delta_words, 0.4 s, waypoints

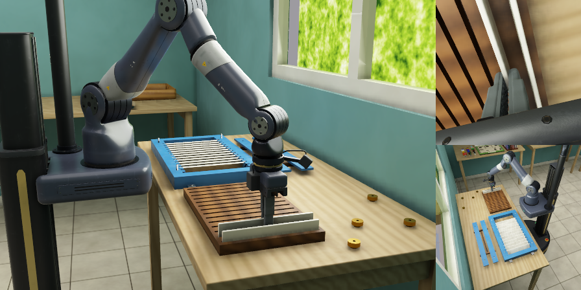R 110 420 977, 1 100 0, 27 0 -96, 5. Base. Camera 448, 0 24 97, 100 0 0

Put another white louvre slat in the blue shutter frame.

R left 4 up 53 away 16 tipaway 1 close 5 B500500500
